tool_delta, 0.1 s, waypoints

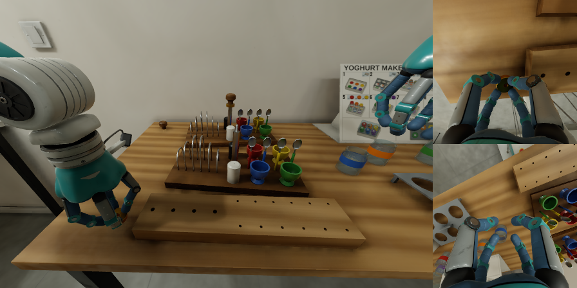R 308 94 221, 1 100 1, -35 -1 93, 34, tips 0 -23 123, 24 0 123, 0 24 123, -23 0 123. L -186 246 172, 3 100 0, 78 -2 62, 20, tips 0 16 121, 18 0 122, 0 -18 122, -18 0 122. Base. Head 0 30. Camera 284, 0 50 86, 100 0 0

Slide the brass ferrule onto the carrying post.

R500501500500500500501t500501499i500500500m500499500r500500500 L499504452500500501485t500495497i487500493m500513494r512500494 B500500500
